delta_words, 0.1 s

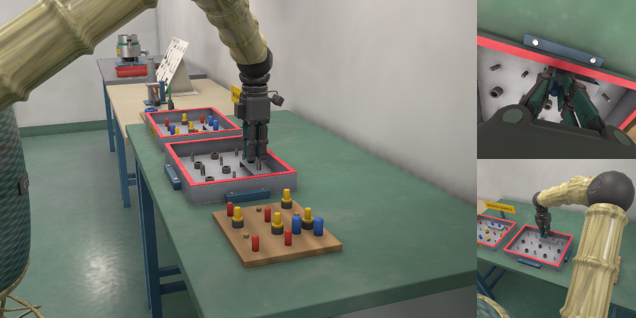R 33 380 1208, -1 100 1, 29 1 -96, 16. Camera 428, -1 31 95, 100 2 0

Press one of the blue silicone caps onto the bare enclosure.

R up 3 tipaway 0 close 7
